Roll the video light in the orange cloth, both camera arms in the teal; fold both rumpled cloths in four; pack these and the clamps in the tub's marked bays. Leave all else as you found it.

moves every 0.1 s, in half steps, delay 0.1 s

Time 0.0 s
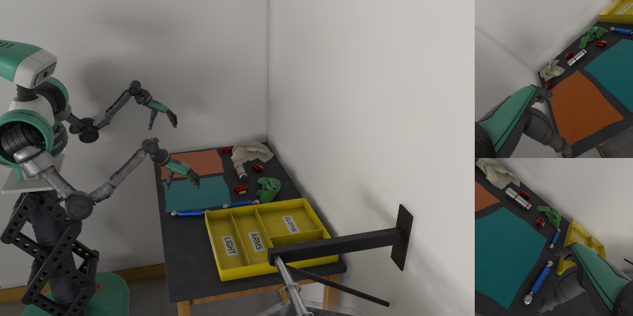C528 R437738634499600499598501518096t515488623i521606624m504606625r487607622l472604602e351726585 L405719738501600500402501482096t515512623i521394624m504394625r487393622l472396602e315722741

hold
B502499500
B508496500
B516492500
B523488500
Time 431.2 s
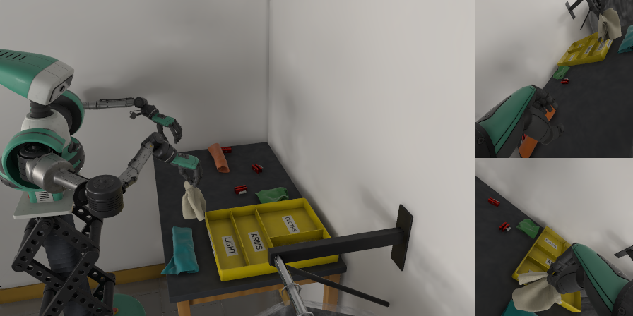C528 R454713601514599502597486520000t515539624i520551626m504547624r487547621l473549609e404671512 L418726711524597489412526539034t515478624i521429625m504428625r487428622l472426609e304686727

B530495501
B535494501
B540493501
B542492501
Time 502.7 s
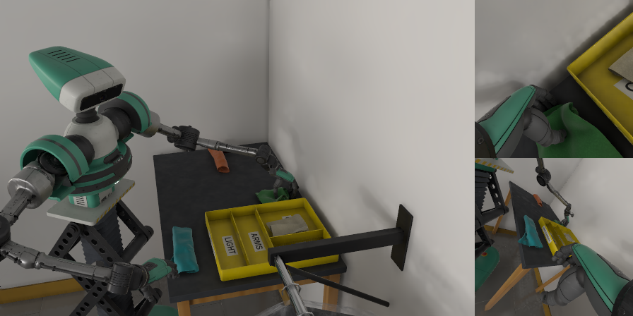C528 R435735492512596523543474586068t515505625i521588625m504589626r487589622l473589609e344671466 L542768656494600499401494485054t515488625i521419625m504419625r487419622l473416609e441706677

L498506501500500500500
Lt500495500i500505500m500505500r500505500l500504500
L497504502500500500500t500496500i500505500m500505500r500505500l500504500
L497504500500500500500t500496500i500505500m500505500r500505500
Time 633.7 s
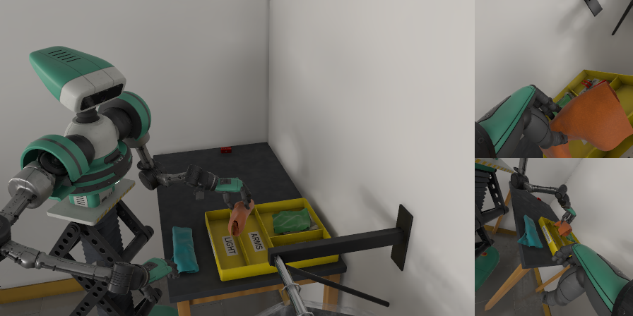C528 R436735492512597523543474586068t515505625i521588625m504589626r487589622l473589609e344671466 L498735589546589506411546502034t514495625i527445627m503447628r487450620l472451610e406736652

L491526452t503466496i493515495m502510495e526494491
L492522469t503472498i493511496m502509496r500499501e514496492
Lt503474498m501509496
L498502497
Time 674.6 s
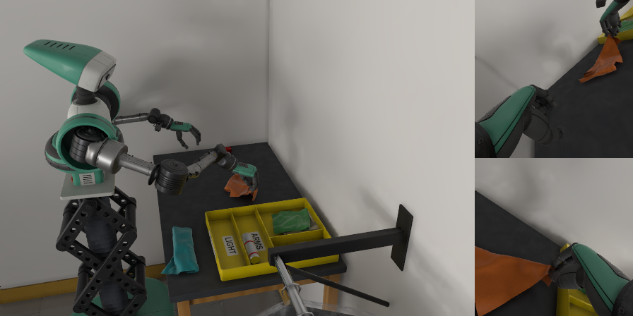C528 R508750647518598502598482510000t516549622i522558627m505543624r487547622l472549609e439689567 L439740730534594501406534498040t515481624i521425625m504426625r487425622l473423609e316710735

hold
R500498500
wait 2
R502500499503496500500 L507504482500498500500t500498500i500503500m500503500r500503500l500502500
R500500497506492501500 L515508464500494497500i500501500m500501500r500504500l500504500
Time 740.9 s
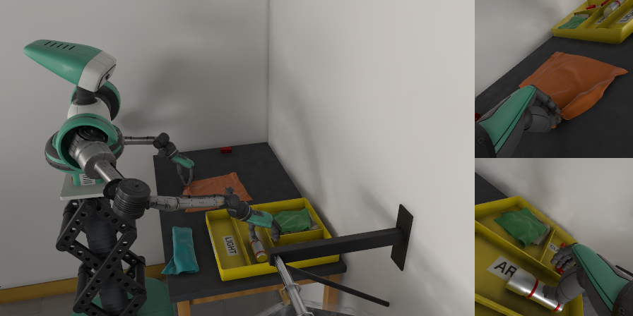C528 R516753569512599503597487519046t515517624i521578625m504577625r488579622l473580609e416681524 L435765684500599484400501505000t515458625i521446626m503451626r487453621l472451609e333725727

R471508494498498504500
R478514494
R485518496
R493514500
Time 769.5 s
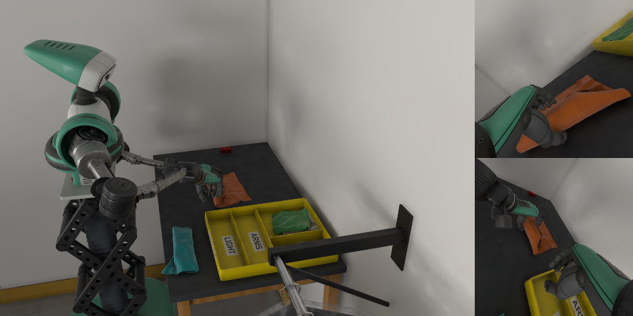C528 R465739614505600508556491583026t515526624i521568625m504567625r487568622l472569609e409677518 L465763674543589515416545471060t515491625i521416626m504416625r487415621l472413609e354735709

Lt500495500i500505500m500505500r500505500l500504500
hold
Lt500495500i500505500m500505500r500505500l500504500
Lt500496500i500505500m500505500r500505500l500504500
Lt500496500i500505500m500505500r500505500l500504500
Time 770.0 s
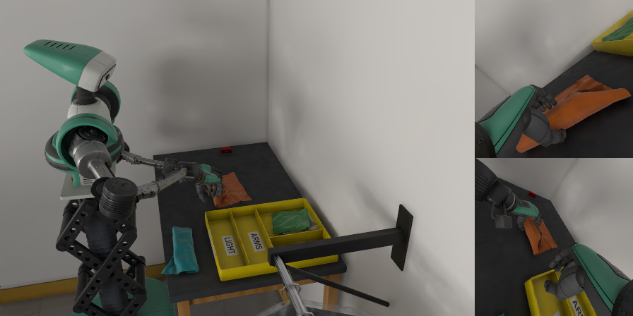C528 R465739614505600508556491583026t515526624i521568625m504567625r487568622l472569609e409677518 L465763674543589515416545471051t515487625i521421626m504421625r487420621l472418610e354735709

Li500505500m500505500r500505500l500504500
Lt500495500i500506500m500505500r500505500l500504500
Li500506500m500505500r500505500l500504500
Lt500494500i500506500m500505500r500505500l500504500
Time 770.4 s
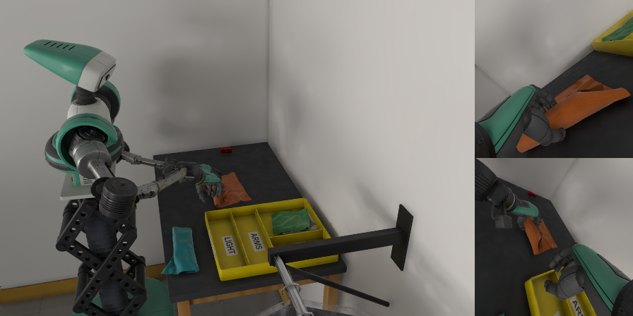C528 R465739614505600508556491583026t515526624i521568625m504567625r487568622l472569609e409677518 L465763674543589515416545471044t515485625i521426626m504426626r487426621l472423610e354735709

Lt500498499i500507499m500506499r500505500l500504500
Li500508499m500506499r500505500l500504500
Li500503499m500506499r501505500l500505500
Lt500497500m500506500r501505500l500505500
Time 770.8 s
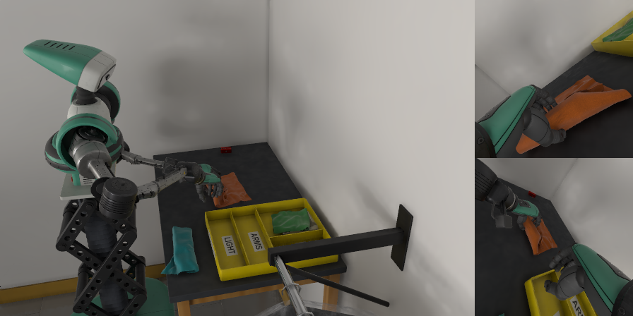C528 R465739614505600508556491583026t515526624i521568625m504567625r487568622l472569609e409677518 L466763674543589515416545471043t515488625i521429626m504429626r487431622l472428610e354735709

Lt500497500m500506500r500506500l500505500
Lt500494500i500503500m500502499r500505499
Lt500487499i500506499m500503498r500504499
Lt501482498i499508499m500505498r501504499
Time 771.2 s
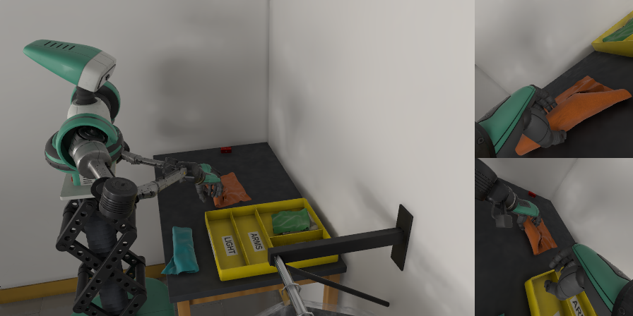C528 R465739614505600508556491583026t515526624i521568625m504567625r487568622l472569609e409677518 L466762674543589515416546471044t515489624i521430625m504431627r487433623l472434610e354735709

Lt501481497i499509498m500505498
hold
Lt501481498i500510498l500501500
Lm500506499
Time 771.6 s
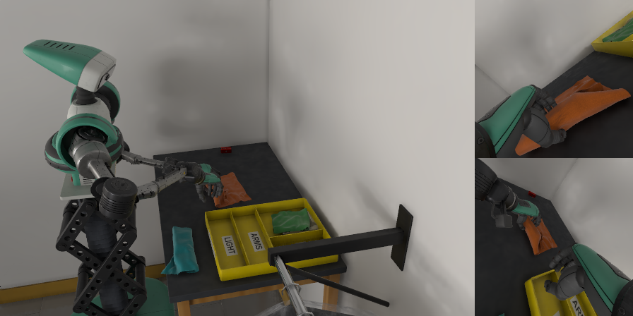C528 R465739614505600508556491583026t515526624i521568625m504567625r487568622l472569609e409677518 L466762674543589515416546471042t515487624i521430626m504430626r488433622l472434610e354735709

hold
Ll501501500
Lt501481497m500507498
Ll500501500
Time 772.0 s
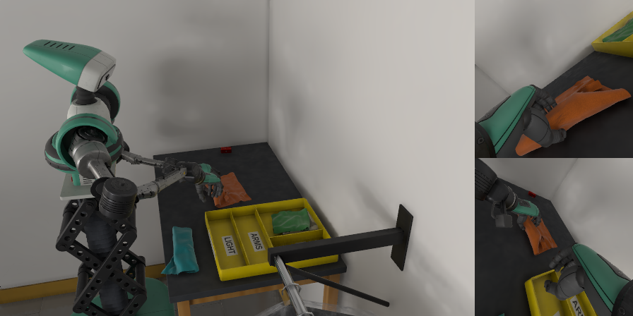C528 R465739614505600508556491583026t515526624i521568625m504567625r487568622l472569609e409677518 L465762674543589515416546471041t515487625i521430626m504431626r488433622l472436610e354735709

L501504502498500507500
L504504502494500515500e518498504
L507502502491500524500i500511497
L507502502488500531500
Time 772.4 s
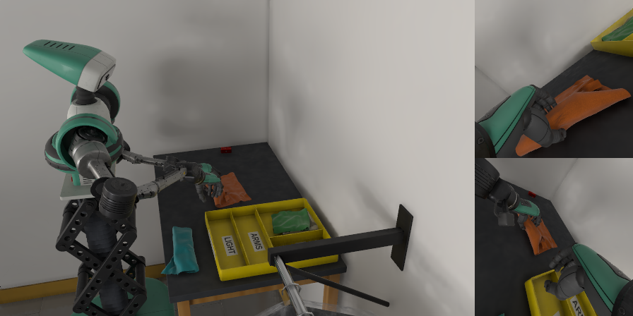C528 R465739614505600508556491583026t515526624i521568625m504567625r487568622l472569609e409677518 L466762674539591514414542470041t516486624i521430626m503431626r488433622l472436610e356734710

L507502502488498534500
L507502502488498534500t500484498i499509498m501506499
L507502502487500532500t500489499i500507499m501504499
L507502502487500532500t500488499
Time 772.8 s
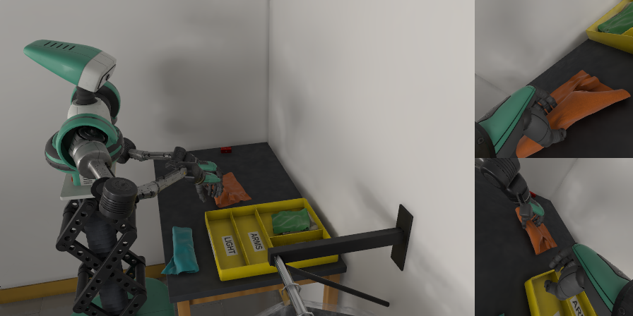C528 R465739614505600508556491583026t515526624i521568625m504567625r487568622l472569609e409677518 L467762674519598507408520467040t516486624i521430625m504431626r488435622l472436610e363734708

L507502502488500534500t500486499i500508499m500505499
L506502501488500534500t500485498i499509498
L506502501488500534500t500484498e548486491
L507502502487500532500t500482497i500510497m500506498r500503499l500501500e551480502
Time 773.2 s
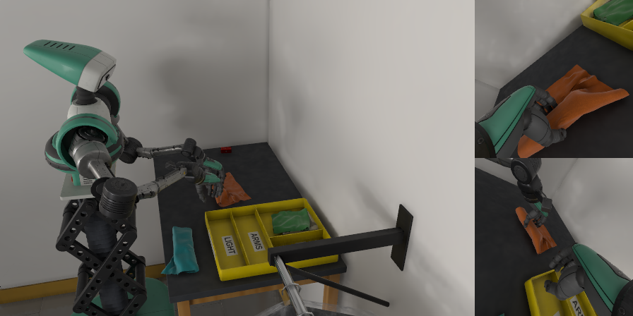C528 R465739614505600508556491583026t515526624i521568625m504567625r487568622l472569609e409677518 L468762674497600499406497467040t516486625i521430626m504431626r488435622l472436610e372732705

L508502501487500532500t500481497i500511498e554474509
L507502502488500531500e555470514
L507502502488500531500e552466513
L508502504488500531500t500481497m500506498e551464512
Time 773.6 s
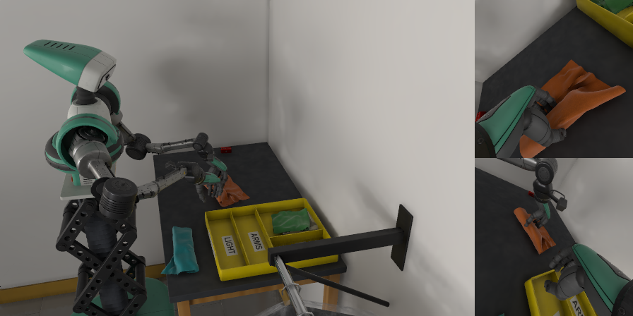C528 R465739614505600508556491583026t515526624i521568625m504567625r487568622l472569609e409677518 L468763674474596491409472468039t516486625i521431626m504432626r488436622l472437610e383728706

L507502502488500531500e550464507
L507504502488500531500t501481497i500511497l500501500e549464506
L506504501489500528500e545464504
L504504502489500526500e540464503
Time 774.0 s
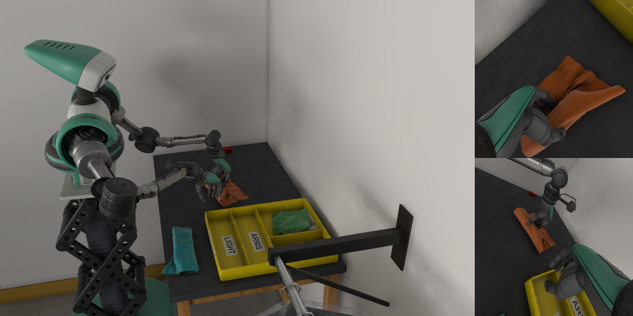C528 R465739614505600508556491583026t515526624i521568625m504567625r487568622l472569609e409677518 L469763675453587484418451471038t515485625i521431626m503433625r488437621l472438610e393720708

L504504502491500522500
L504504502495500516500t501484498i499509498e526476498
L500502500497500510500t501486498i499507498m501504499
Lt500489499i499506499m501503500
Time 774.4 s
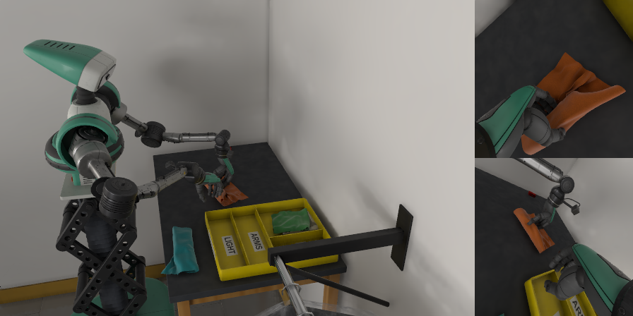C528 R465739614505600508556491583026t515526624i521568625m504567625r487568622l472569609e409677518 L469763675440577479427437474036t515485625i521432625m503434625r488437621l472438610e400714707

Li500506499
hold
Lm500504499
Li500507499
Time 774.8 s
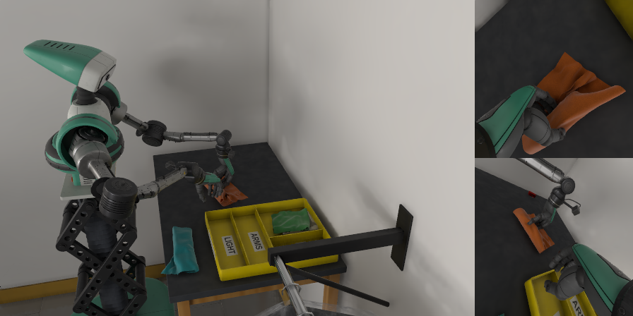C528 R465739614505600508556491583026t515526624i521568625m504567625r487568622l472569609e409677518 L469763675439576479428435475036t515485625i521433626m504434626r488437621l472438610e401713708

Li500506499
L500500500t500492499i500501500m500498500r500495501l500495501
L503498500t500500499i500490500m500489500r500487501l500486501e503492508
L503496500t500505500i500484500m500483500r500482500l501479500e506488511
L505494504t500507500i500485499m500485500r500487500e506488511
